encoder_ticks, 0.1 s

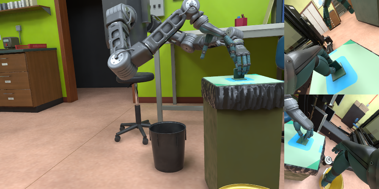R joints 16 43 1 124 40 -95 22, 502 -341 734, 0 0 -100, 100 0 0, 96, tips 15 -12 123, 21 106 124, 4 106 125, -13 107 122. L joints 59 -2 -58 58 69 -56 -32, 600 -166 641, 4 -16 -99, -27 95 -16, 0, tips 15 -40 124, 19 -54 126, 4 -55 125, -13 -49 122. Torso joints 70. Base. Camera 525 -1387 792, -32 93 -20, 95 31 -7
2228,2535,2054,3456,2500,969,2297,96,15,-12,123,21,106,124,4,106,125,-13,107,122,2722,2030,1388,2712,2837,1408,1688,0,15,-40,124,19,-54,126,4,-55,125,-13,-49,122,70,0,0,2048

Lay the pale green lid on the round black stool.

2230,2534,2053,3455,2500,968,2297,96,15,-12,123,21,106,124,4,106,125,-13,107,122,2738,2037,1379,2723,2848,1403,1703,0,19,-70,110,19,-35,117,5,-47,121,-12,-48,122,69,0,0,2048
